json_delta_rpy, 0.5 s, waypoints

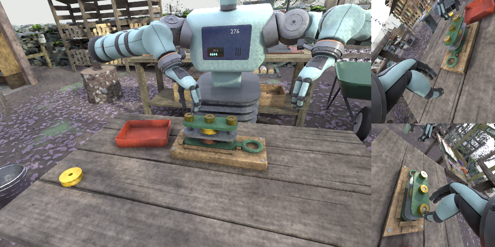R 467 -60 146, 0 0 -100, 56 83 0, 32, tips 13 19 104, 18 62 105, 3 64 105. L 407 232 155, -1 0 -100, -86 52 1, 32, tips 13 -19 104, 18 -63 105, 4 -64 105. Base. Camera 932 79 377, -82 -27 -50, -28 96 -7

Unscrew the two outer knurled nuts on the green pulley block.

{"right": {"position": {"x": -0.2, "y": -0.8, "z": -1.0}, "rotation": {"roll": 0.0, "pitch": 0.0, "yaw": -0.1}, "grip": 0.49, "thumb": {"thumb_x": -0.4, "thumb_y": -5.4, "thumb_z": 0.7}, "index": {"index_x": 0.0, "index_y": 3.4, "index_z": 0.2}, "middle": {"middle_x": 0.0, "middle_y": 1.4, "middle_z": 0.3}}, "left": {"position": {"x": 56.4, "y": -165.0, "z": -3.1}, "rotation": {"roll": -0.1, "pitch": -0.5, "yaw": -23.4}, "grip": 0.50, "thumb": {"thumb_x": -0.4, "thumb_y": 5.4, "thumb_z": 0.7}, "index": {"index_x": 0.0, "index_y": -3.1, "index_z": 0.2}, "middle": {"middle_x": 0.0, "middle_y": -1.9, "middle_z": 0.3}}, "base": {"forward": 0.1, "left": 0.1, "turn_left": 0.0}}
